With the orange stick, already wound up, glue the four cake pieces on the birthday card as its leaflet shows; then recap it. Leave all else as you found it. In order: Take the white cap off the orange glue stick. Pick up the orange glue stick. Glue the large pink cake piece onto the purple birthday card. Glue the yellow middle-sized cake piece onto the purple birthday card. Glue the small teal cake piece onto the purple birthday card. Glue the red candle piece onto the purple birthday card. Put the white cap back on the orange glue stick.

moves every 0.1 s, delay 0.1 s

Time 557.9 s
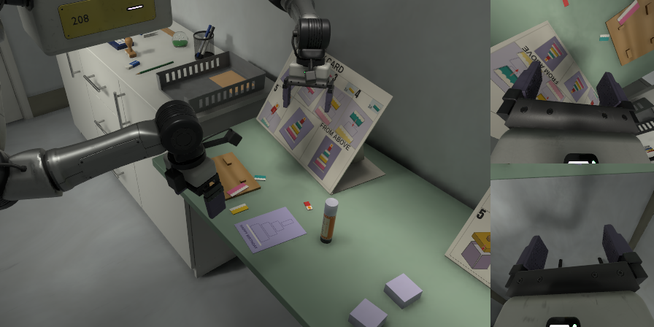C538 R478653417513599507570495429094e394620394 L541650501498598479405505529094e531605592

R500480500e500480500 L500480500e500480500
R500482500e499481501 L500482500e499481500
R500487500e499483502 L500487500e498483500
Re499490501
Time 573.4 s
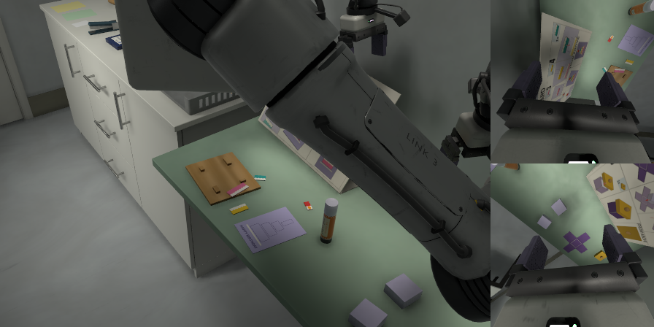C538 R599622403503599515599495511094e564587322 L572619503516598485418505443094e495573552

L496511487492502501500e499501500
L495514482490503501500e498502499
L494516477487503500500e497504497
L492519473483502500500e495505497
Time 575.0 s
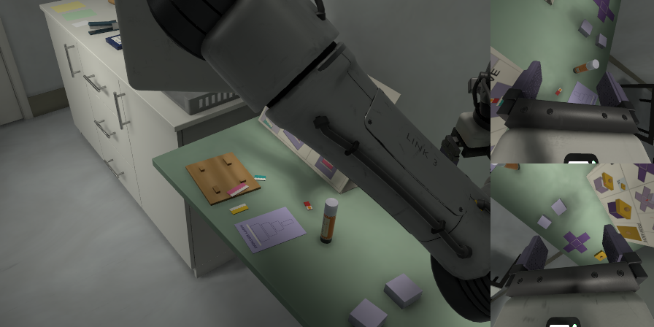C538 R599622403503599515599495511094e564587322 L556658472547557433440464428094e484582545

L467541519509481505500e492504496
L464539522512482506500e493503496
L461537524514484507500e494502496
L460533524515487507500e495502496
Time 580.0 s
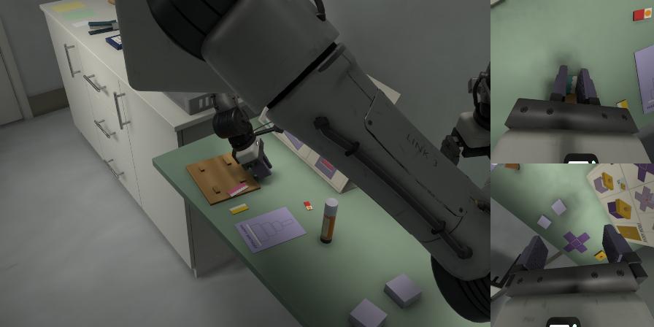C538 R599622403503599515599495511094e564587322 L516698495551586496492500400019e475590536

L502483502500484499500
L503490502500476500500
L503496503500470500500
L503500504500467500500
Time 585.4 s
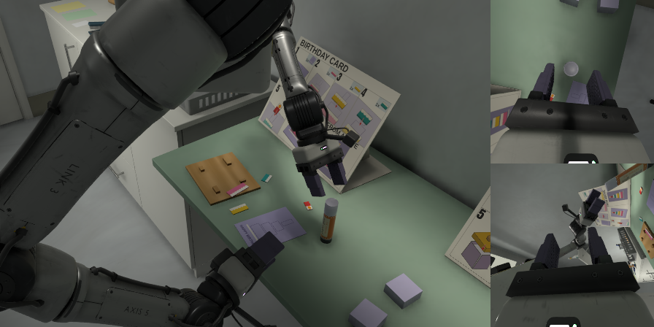C538 R511652384573490568478591536050e430595332 L548667440534582453419500442056e515596534

R478509494513514511500 L500500500
R487506496509509506500
R495503498505504503500
R499500499501501501500
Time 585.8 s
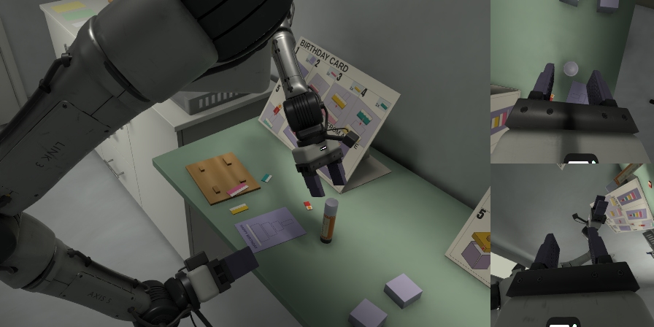C538 R502656382586491551475579556050e423590342 L548667440534582453419500442056e515596534

hold
hold
hold
hold
L501505498
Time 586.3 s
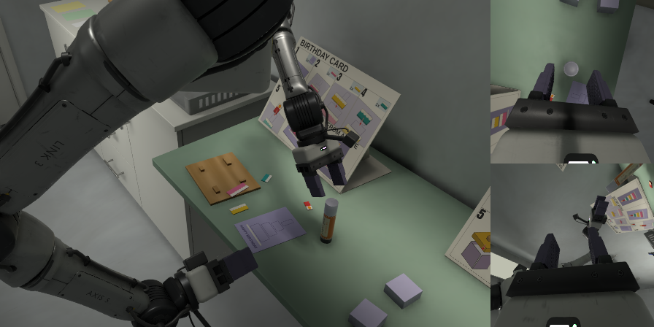C538 R502656382586491551475579556050e423590343 L548667440534582453419500442056e515596534

L503511495
L506518492
L508523491
L507520492501501500500
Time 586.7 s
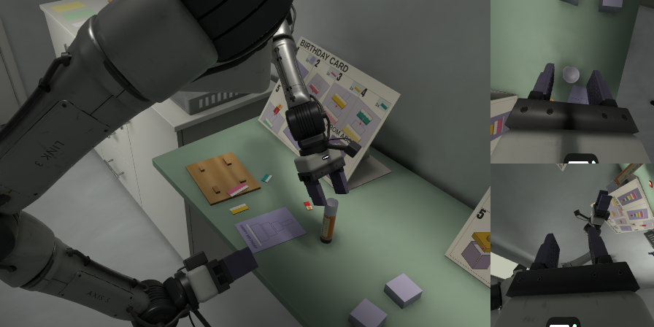C538 R502656382586491551475579556050e423590343 L550673437534582453419500442056e516599531

L504513495
L502507498
hold
hold
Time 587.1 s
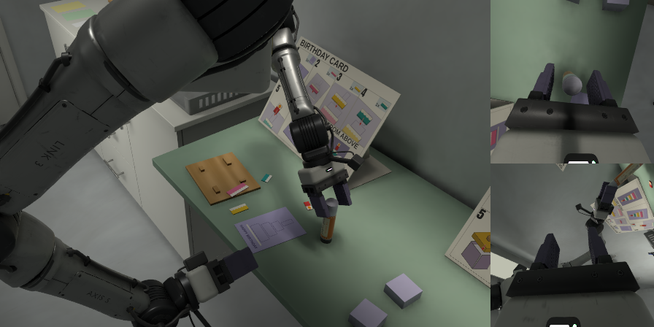C538 R502656382586491551475579556050e423590343 L552678435533582454418501442056e518602526

hold
L500500500500500501460
L500500500500500501460
L500500500500500500460
hold
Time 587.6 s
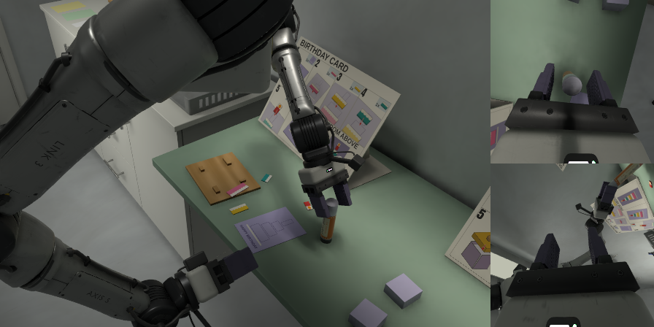C538 R502656382586491551475579556050e423590343 L552678435533582454418500442050e518602526

L500500500500500500460
L500500500500500500460
hold
hold
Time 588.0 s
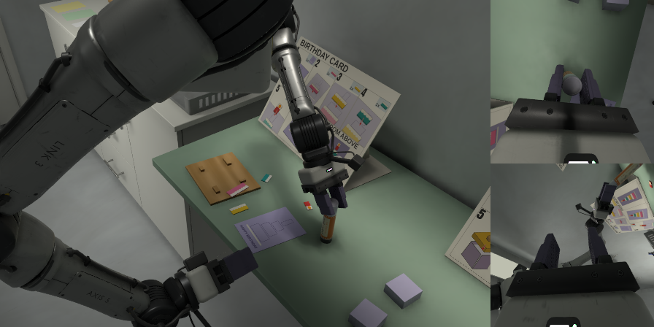C538 R502656382586491551475579556050e423590343 L552678435533582454418500442029e518602526

R501500502 L500496500
R503500505 L500489500
R504500507 L498480499498499501500
R504500507 L494471496495498504500e497492510
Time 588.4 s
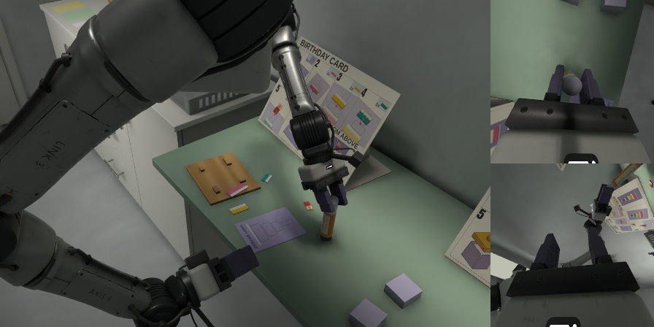C538 R503656383586491551475579556050e423590343 L551675435533582453419500442029e518601527

R503500505 L487467490490495509500
L478468483484492515500
L471471478479490519500
L468472475476489521500
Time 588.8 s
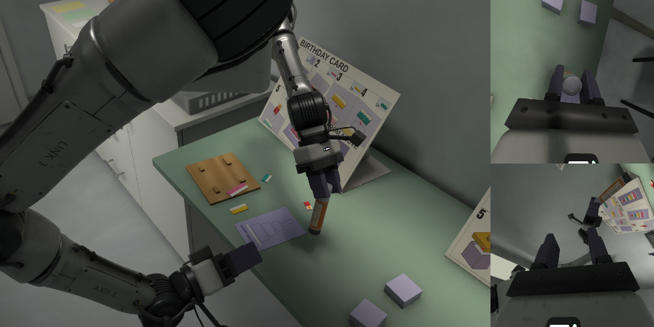C538 R504656385586491551475579556050e424591344 L542660428522575438429469437029e515598532

L467472475474489522500
L467472475474489522500
L469472476475489522500
L470473476476489521500
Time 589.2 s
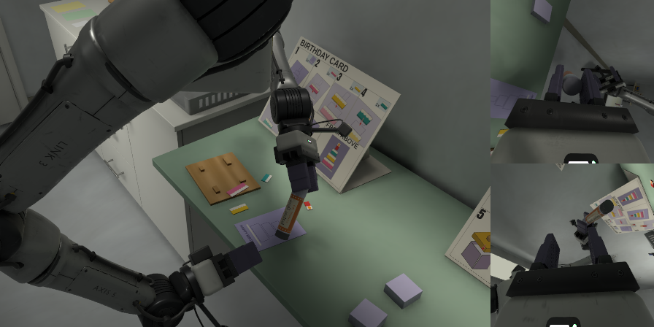C538 R504656385586491551475579556050e424591344 L529649419514556418453431445029e509598533

L475477481480491517500
L483484487486494512500
L491490493492497507500
L497496497497499503500
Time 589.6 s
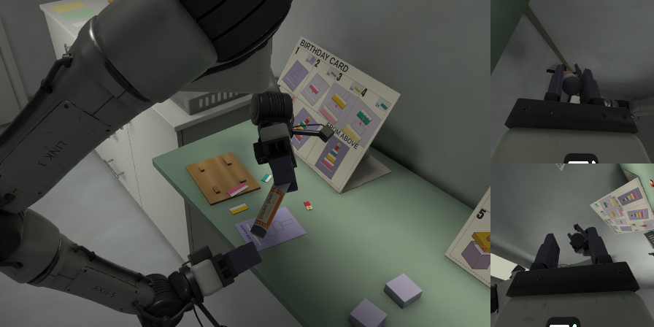C538 R504656385586491551475579556050e424591344 L520640411513536408478410462029e499600531

hold
hold
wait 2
R502498504
R505495509
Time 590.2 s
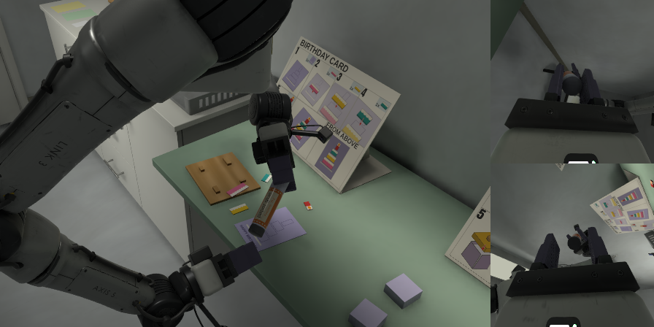C538 R504656385586491551475579556050e424591345 L520640411513535407479410463029e499600531

R509491517
R513488523
R514487526
R514487525
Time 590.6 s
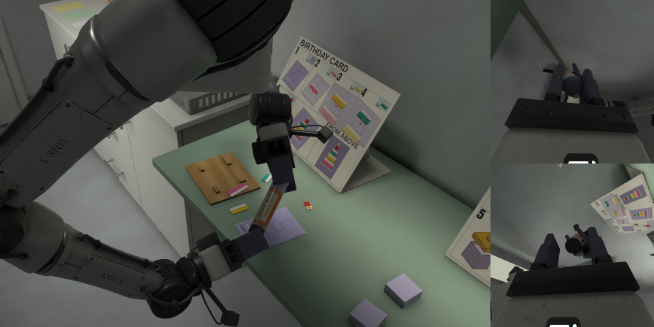C538 R508652392586491551475579556050e424591348 L520640411513535407479410463029e499600531

R511490519
R507493512
hold
R500499501
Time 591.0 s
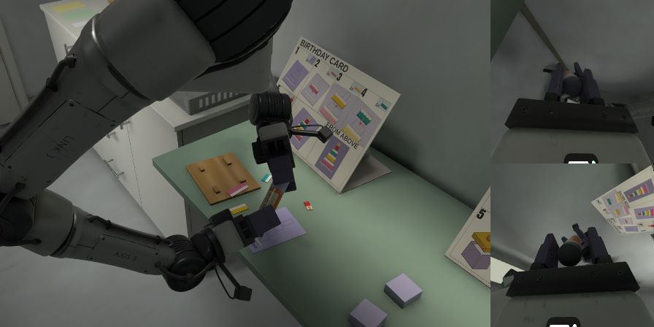C538 R513648400586491551475579556050e424591352 L520640411513535407479410463029e499600531

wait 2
R500500500500500500460
R500500500500500500460
R500500500500500500460
hold
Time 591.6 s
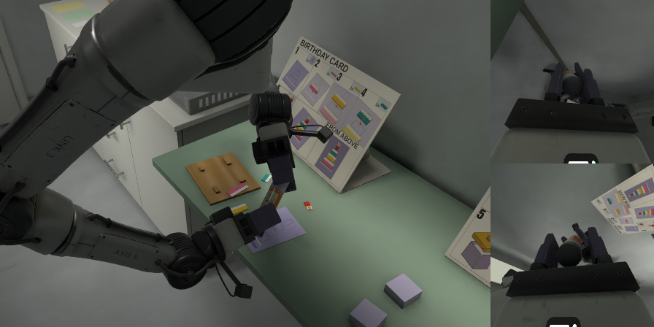C538 R513647400586491551475579556049e424591352 L520640411513535407479410463029e499600531

R500500500500500500460
R500500500500500500465
hold
hold
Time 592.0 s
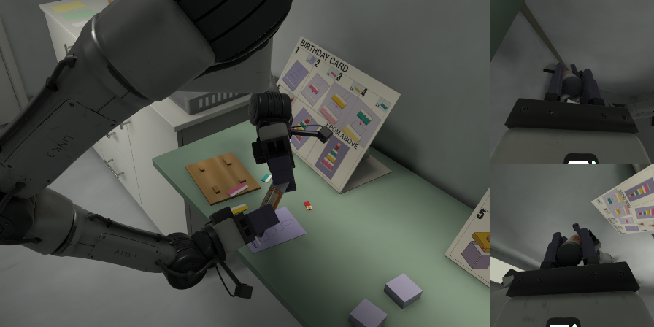C538 R513647400586491551475578557028e424591352 L520640411513535407479410463029e499600531

hold
R499501499 L500499501
R498503497 L501498503
R496504494 L503496506
R495505491 L506495508
R495506491 L506495509
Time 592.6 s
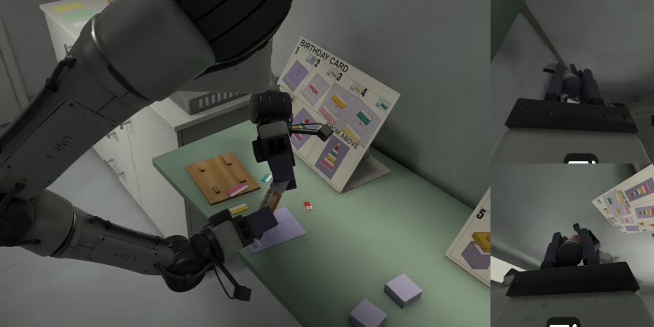C538 R512648398586491551475578557028e424591351 L521639413513535407479410462029e500598533

R496505492 L504496508
R498502495 L502497505
R499500498
hold
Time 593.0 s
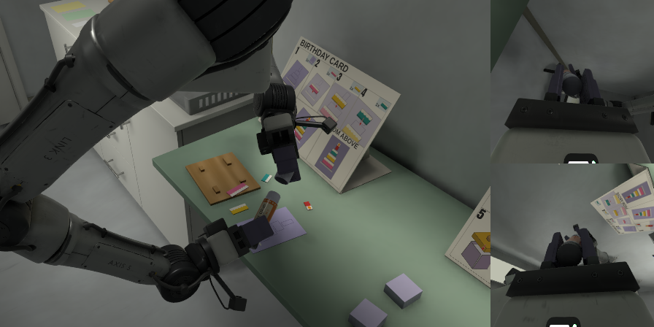C538 R510650396586491551475579556028e424591349 L522637416513535407479410463029e501596535

hold
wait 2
R501502500496499500500 L504508503503501497500
R503504499490497500500 L509518506508503493500
R506507496482493499500 L517532511514507487500
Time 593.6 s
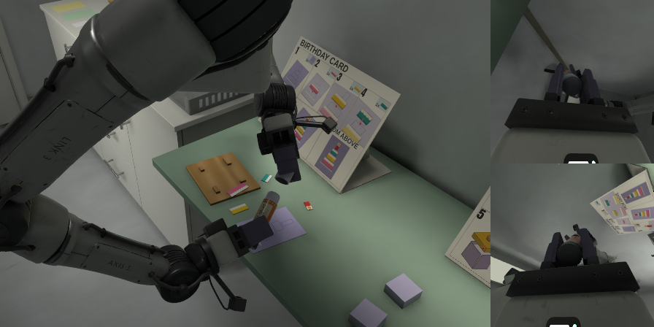C538 R510651396585494552474581552028e424591348 L523640417513538408476412460029e503596535

R507510495475491498500 L522544514519509483500e520503496
R508512494470490498500 L526550517522510481500e518506492
R507513494468489499500 L527553519524511479500
R507513492468489498500 L529553519524511478500
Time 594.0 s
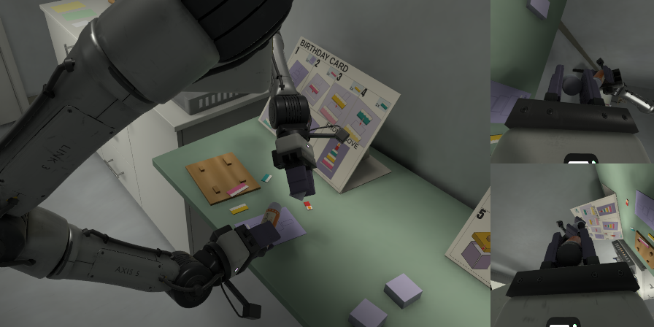C538 R513654394578511561471594519028e424591342 L532656422514556419452432445029e510598533

R508512492469489498500 L529553519524510479500
R508513493469489499500 L528552519524510479500
R509513492468489498500 L527550518523510480500
R510511491468490497500e564515429 L522546514518508485500e498516478
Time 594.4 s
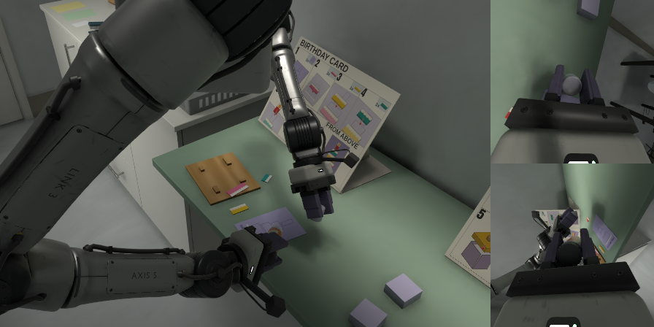C538 R516660391568540561474591468028e431593324 L544680431524576440426474438029e516603526

R509512489468490498500e570514441 L515541510512505490500e494516478
R507514487468489499500 L507533506507502494500e495512482
R506514489468489500500 L502524503e497509487
R507512490468489499500 L500514501
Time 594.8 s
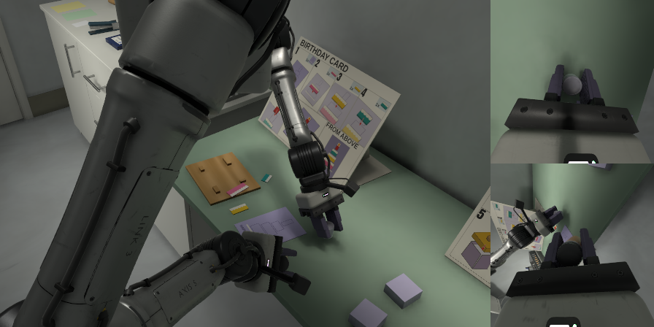C538 R521666386562564546486566426028e458600301 L551698435533582453419500442029e515609517

R508511490468489499500 L500506501
R509510490469490499500
R508509491472491499500 L500501500
R506507493479493499500
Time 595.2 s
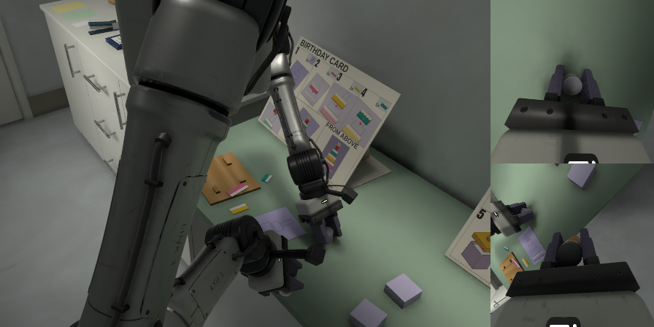C538 R524671381557580517504518402028e471606302 L552702435533582454419500442029e514611515

R504504495486496499500
R502502498493498500500
hold
hold
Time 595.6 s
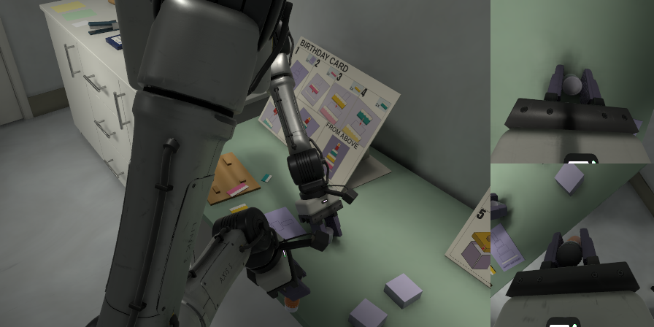C538 R526673380557582505510500400028e472608305 L552702435533582454419500442029e514611515

hold
L500501500500500500540
L500501500500500500540
L500501500500500500540
L500501500500500500540
L500501500500500500540
L500500499499500500536
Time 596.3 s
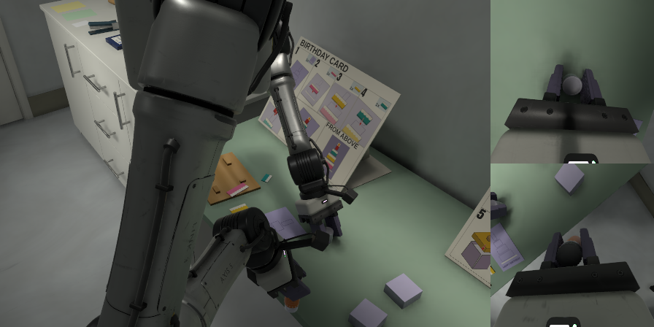C538 R526673380557582505510500400028e472608305 L552702436533582454419500442036e514611515

hold
hold
hold
hold
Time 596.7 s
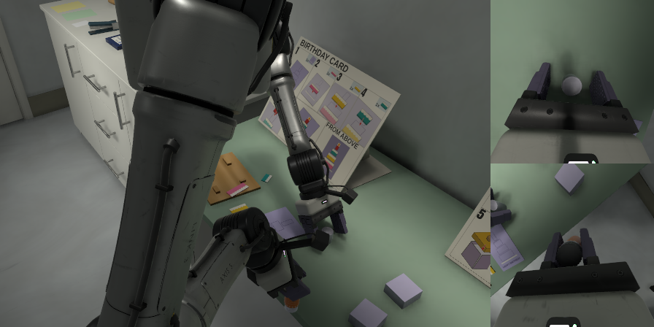C538 R526673380557582505510500400028e472608305 L552702435533582453419500442071e514611515

R499500504500498500500 L500496501
R497501513500495500500 L500489500
R494502527500489500500 L498481502501500500500
R491503543500482500500 L493474507
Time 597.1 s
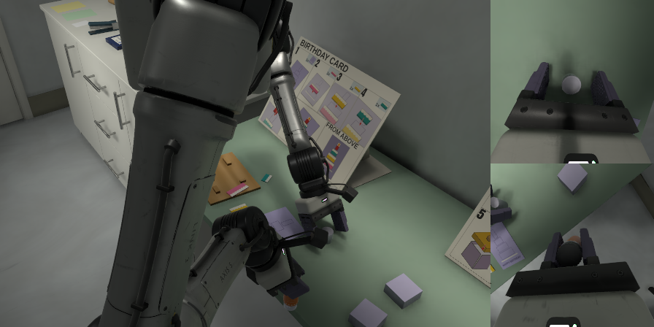C538 R525673383556582509515500401028e473610307 L551699435533582453419500442072e515609518

R488504554501477500500 L483476514502499501500
R487504559501475500500 L469486525503498502500
R486504560500474500500 L458495532503498503500
R485504561500474500500 L452500537504497504500e465483523
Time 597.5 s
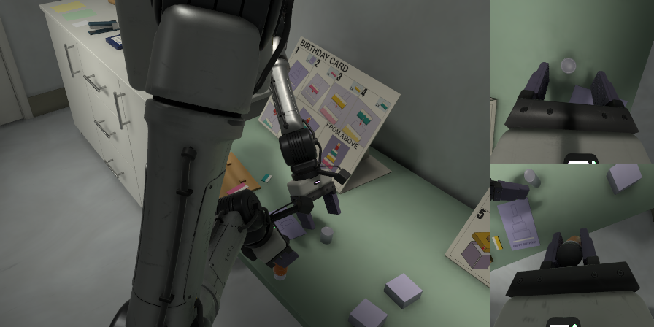C538 R521675404552582525544500410028e478615315 L544691442533584456420500441072e510604525

R485504561501474500500 L451502539505497504500e464482520
R485504560500474501500 L450503539505497504500
R486505557500475501500 L451503539504497504500
R487507553500477500500 L451503539505497504500
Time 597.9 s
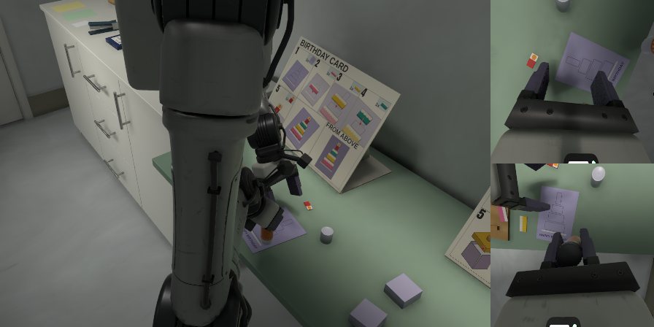C538 R514677430538582543575500434028e489621331 L523691458529588464422500437072e496596535

R489511541500482500500 L454505536505497503500
R493515526500488501500 L459507531504497503500
R497516512500494501500 L471508522
R499513503 L485508511501499501500
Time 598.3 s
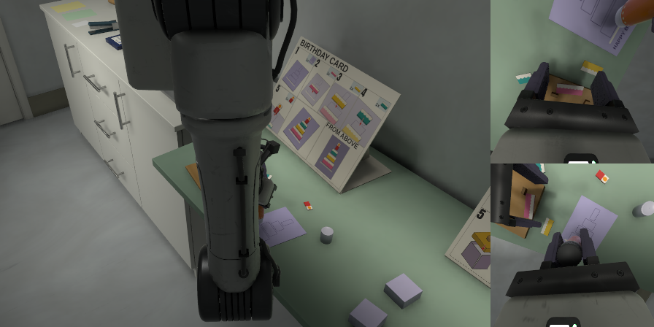C538 R510682449525582552591500457028e499624347 L501693476526592471425500433072e482587540

R500509499 L494506504
L498503501
hold
L500500500
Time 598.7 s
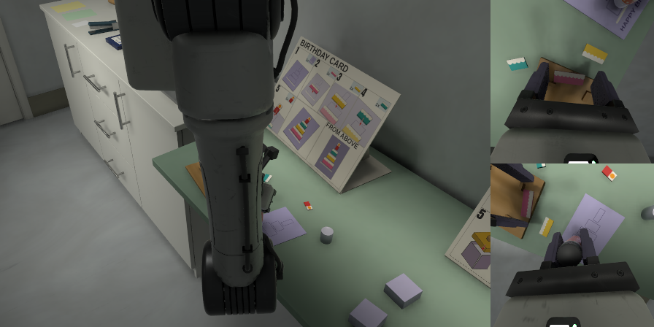C538 R509686449524582552591500458028e499624347 L498695478525593472426500433072e481588540

R500500500
hold
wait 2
R500504500 L500503500
R500508500500499500500 L500507500
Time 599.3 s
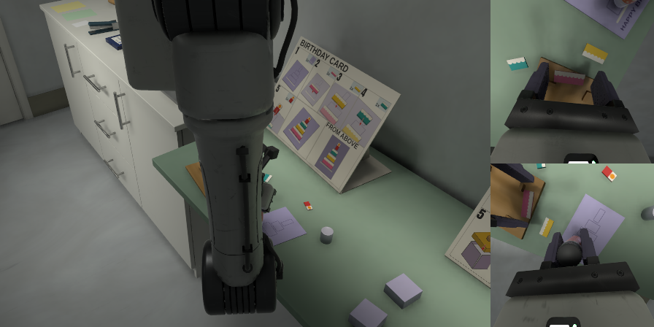C538 R509686450524582552591500458028e499624347 L498695478525593472426500433072e481588540

R500508500 L500510500
R501506499e496501501 L500511500
R502503495e497500496 L500510500
R504503491 L500507500
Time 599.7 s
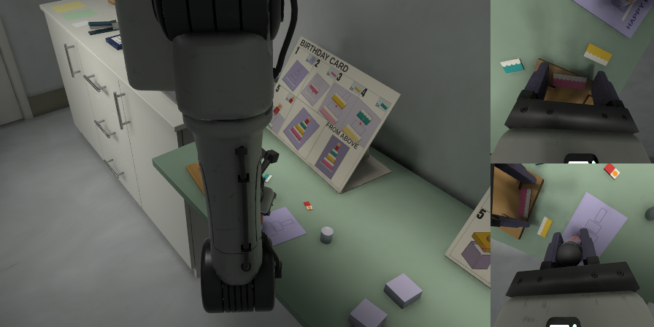C538 R510688450524582553591500459028e498624348 L498700478525593472426500433072e480590538

R507503487
R508503485 L501501500
R507503486
R505503488
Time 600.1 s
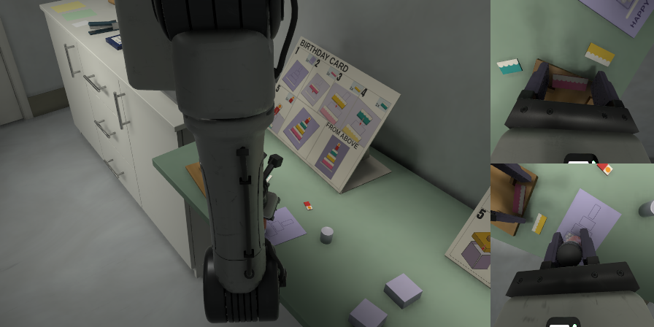C538 R512688445523581553591501459028e500623344 L498701478525593472426500433072e480591537

R503503492
R502503495
hold
hold
L500500499501501500482
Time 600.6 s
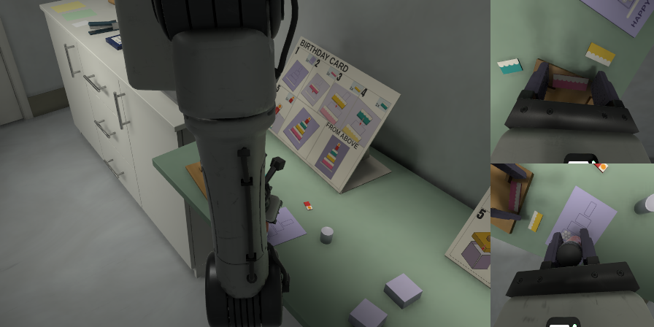C538 R513688443523581553591501459028e501623342 L498701478525593472426500433072e480591537

hold
L500500499500500500500
hold
hold
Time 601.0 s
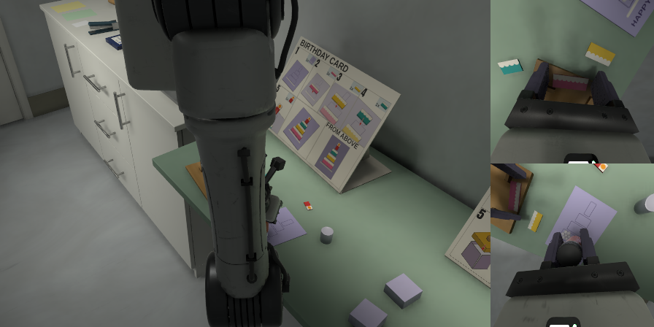C538 R513688443523581553591501459028e501623342 L498701478525593473425500433066e481591537

hold
hold
hold
L501497500500500500493
R501501498 L500492500500500500504
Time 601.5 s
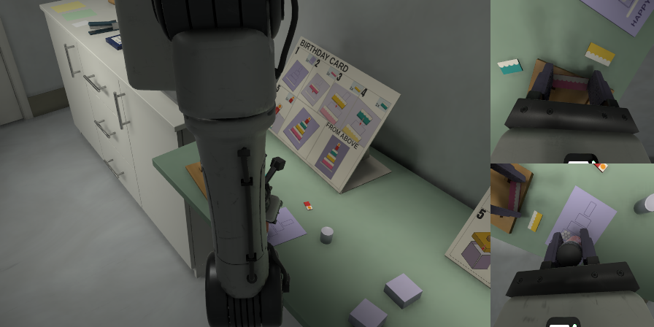C538 R513688443523581553591500459028e501623342 L498701478525593473425500433059e481591537

R503499500 L500486499500499500500
R506496503 L500481499500498500500
R509496507 L501482500500496500500
R511498510 L501488500500493500500
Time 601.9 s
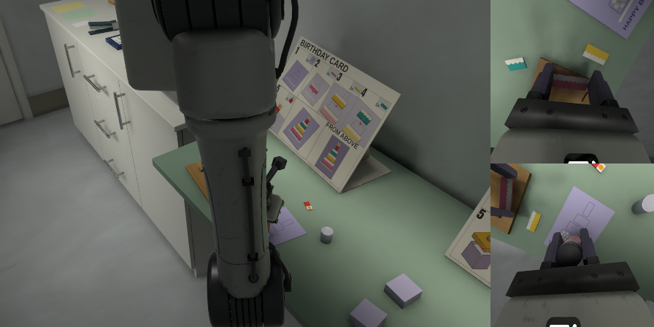C538 R514687444524582552591500459028e502623343 L498694478526593473427501432059e481587541

R509501508 L501495499500491500500e488498498
R505503505 L501499499500489500500
R501504504 L500500499499489500500
R499503505 L501500499500489500500
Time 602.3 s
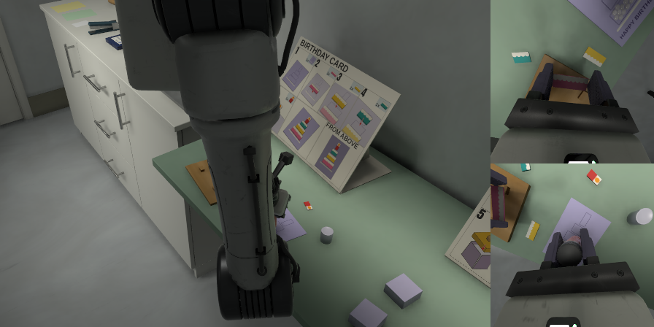C538 R518688447524582552591500459028e504623345 L499692477529593477436500423059e477586540

R497501507 L501500500500489500500
R496501508 L502500500500489500500
R496497508 L501500500500489500500
R497490505 L501500499500489500500
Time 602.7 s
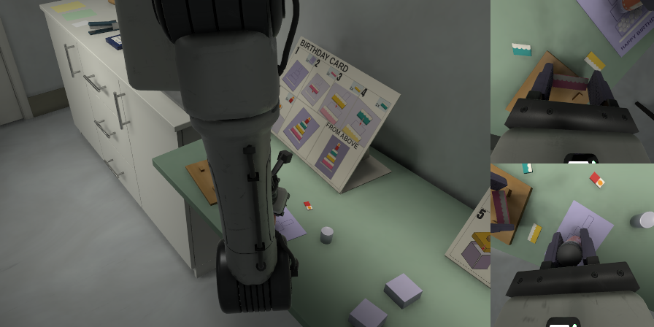C538 R517688450524582552591500459028e504623348 L499692477532593481450500413059e473587538

R502482500 L501500499500489499500
R511477494 L500500499500489500500
R524478488 L501500499500488500500
R538483483e524495480 L502500498501488500500
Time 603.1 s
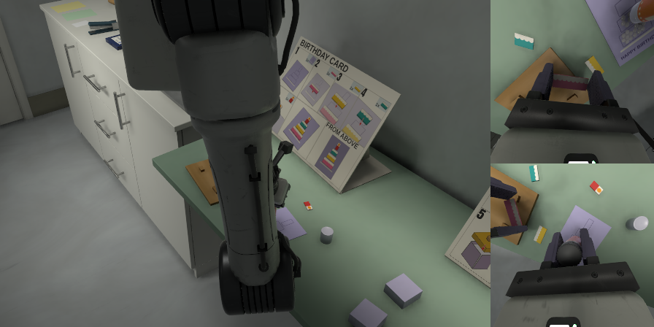C538 R518681450524582552591500459028e506623346 L499692477535593487465500406059e469588535

R547488478e533492478 L505500490500486500500
R550491476e547486477 L510500479500482500500
R551493475e546483478 L515500466500476500500
R550493476 L520500454500472500500
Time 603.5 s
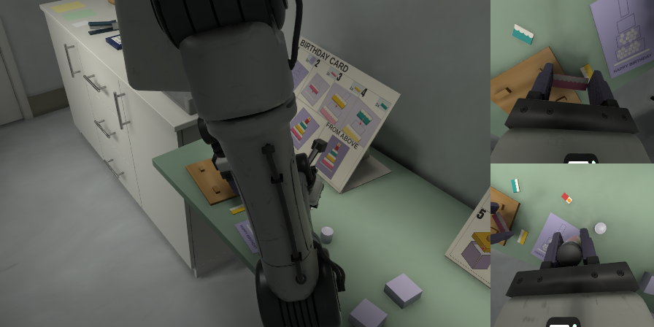C538 R537675441524582552591500459028e521619337 L502692473537593495487500401059e464592529

R540495480 L521501450501471500500
R528496486e526485490 L520503452501472500500
R516498493e521488494 L516508462500477500500
Re510494498 L510514475500485499500
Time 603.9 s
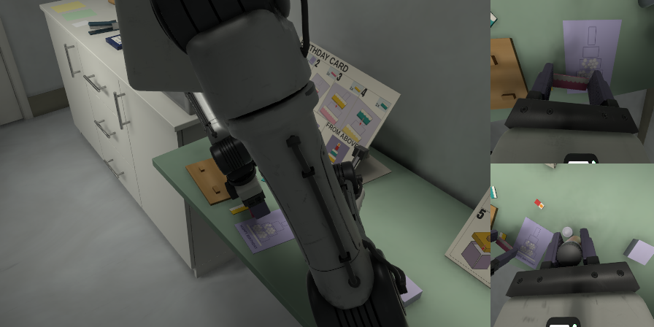C538 R555673432524582552591500459028e535612330 L510693452535593512530501405059e457605504

R501500500 L505515488500493500500
R499500501 L501513496500498500500
L501509500
hold
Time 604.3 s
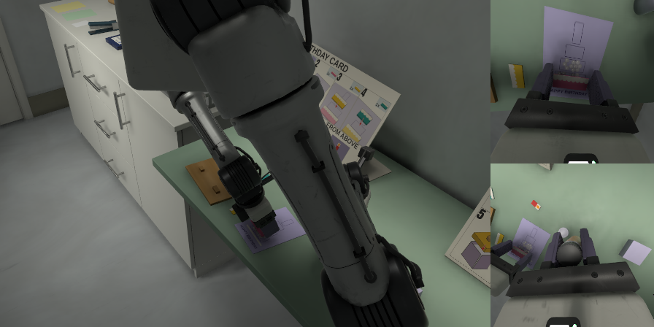C538 R556673432524582552591500459028e538611330 L513699445534593517544501410059e459611492

hold
hold
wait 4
L499502500
L499503499499499500500
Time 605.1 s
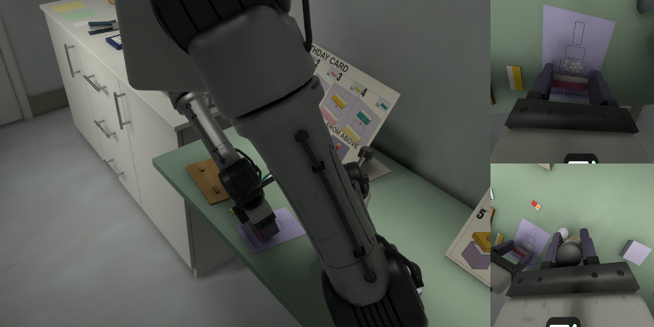C538 R556673432524582552591500459028e538611330 L513700445534593517543500410059e459611492

L500504499
L501505500500500500500
L500506500
L500506500
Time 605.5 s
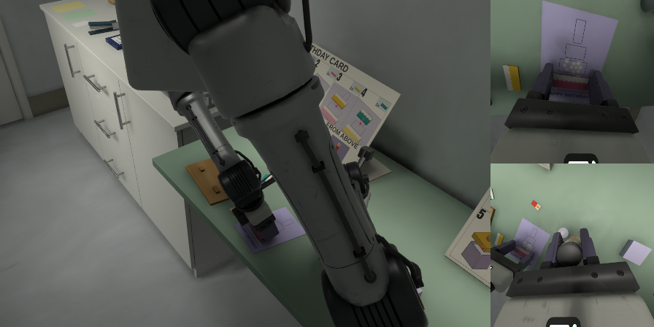C538 R556673432524582552591500459028e538611330 L513701445534593516544500410059e459611491

L500504500
hold
hold
L501502500500500500510
L501502500500500500507
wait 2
